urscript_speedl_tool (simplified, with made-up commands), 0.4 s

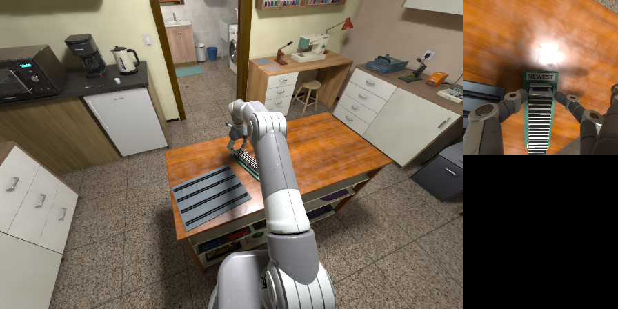R 42 757 764, 3 100 2, 78 -4 63, 51, tips 0 -37 176, 30 126 156, 0 37 178, -30 126 155. Camera 832, 0 73 68, 100 0 0

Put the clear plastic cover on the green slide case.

speedl(in_tool([-0.002, 0.000, -0.034, 0.00, 0.00, 0.00]), a=5)
rq_move(160)
set_thumb([0.000, -0.003, 0.000])
set_index([0.000, 0.000, 0.000])
set_middle([0.000, 0.002, 0.000])
set_ring([0.000, -0.003, 0.003])
